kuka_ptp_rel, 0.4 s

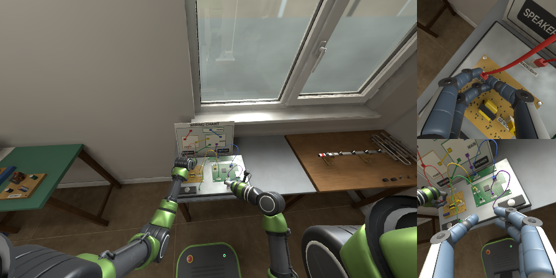R joints 4 -31 144 47 -70 91, 404 -155 1004, 61 5 -79, -22 -95 -23, 27, tips 0 -23 146, 12 22 146, -12 21 147. L joints -16 11 83 8 -55 129, 613 109 819, 26 31 -91, 58 -81 -11, 0, tips 0 6 142, 12 -15 148, -12 4 141. Torso joints 664. Base. Camera 110 -6 1668, 67 -5 -74, -7 -100 0

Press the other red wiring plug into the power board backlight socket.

R: PTP_REL {A1 -0.05, A2 0.04, A3 -0.02, A4 -0.05, A5 0.01, A6 0.06}
R: GRIP(27.4)
L: PTP_REL {A1 0.15, A2 -0.64, A3 0.64, A4 0.13, A5 -0.03, A6 -0.18}
